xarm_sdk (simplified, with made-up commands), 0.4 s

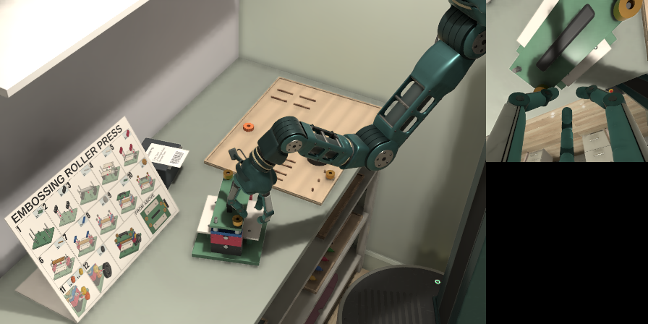R 533 238 142, 0 0 -100, -98 -19 0, 34, tips 0 -24 152, 22 13 152, -22 13 152. Base. Camera 451 1415 1303, 7 -76 -65, -99 -10 1
arm.set_servo_cartesian([533.0, 238.5, 141.7, 180.0, 0.1, -79.1])
arm.set_gripper_position(194)
arm.move_thumb(0.0, -24.1, 152.1)
arm.move_index(22.3, 12.9, 152.4)
arm.move_middle(-22.0, 12.7, 152.0)
base.move(0.0, 0.0, 0.0)

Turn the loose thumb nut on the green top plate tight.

arm.set_servo_cartesian([543.8, 269.2, 141.5, 179.9, 0.1, -78.9])
arm.set_gripper_position(200)
arm.move_thumb(0.0, -25.2, 152.0)
arm.move_index(21.9, 12.3, 152.3)
arm.move_middle(-21.4, 12.6, 152.0)
